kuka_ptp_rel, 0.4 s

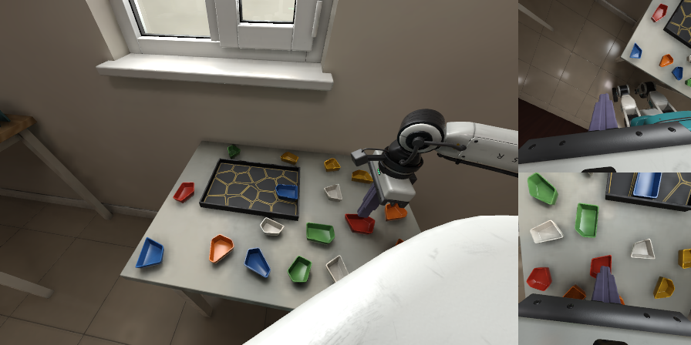R joints 105 105 -114 131 -99 85 -24, 268 -424 60, 0 0 -100, 79 -62 0, 0. L joints -6 128 32 117 -47 90 -140, 325 297 321, 0 0 -100, 0 -100 0, 0. Torso joints 326. Base. Head -28 46. Camera 141 -38 516, 62 -33 -72, -47 -88 0

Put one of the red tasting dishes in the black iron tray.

R: PTP_REL {A1 -0.89, A2 1.86, A3 -0.10, A4 1.89, A5 -0.90, A6 -0.45, A7 -0.46}
L: PTP_REL {A1 0.05, A2 -0.03, A3 -0.01, A4 0.03, A5 0.00, A6 0.02, A7 0.01}
L: GRIP(0.3)
